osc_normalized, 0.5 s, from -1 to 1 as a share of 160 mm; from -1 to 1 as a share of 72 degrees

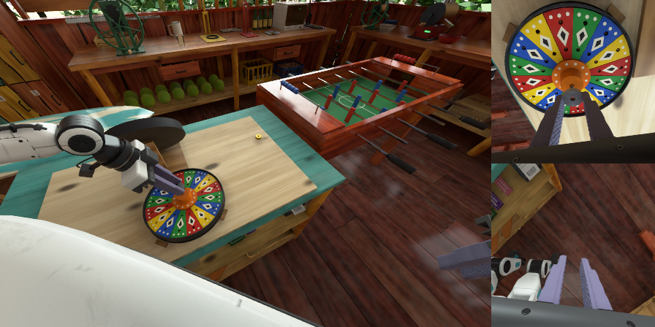R 330 -351 183, 0 0 -100, -9 -100 0, 25. L 347 316 124, 27 -28 -92, 72 70 0, 32. Base. Head 18 49. Camera 144 24 557, 63 21 -75, 31 -95 0

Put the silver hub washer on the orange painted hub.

[0.000, 0.000, 0.000, 0.000, 0.000, 0.000, 0.61, -0.002, 0.004, -0.174, 0.000, 0.000, 0.000, 1.00, 0.000, 0.000, 0.000, 0.000, 0.000]
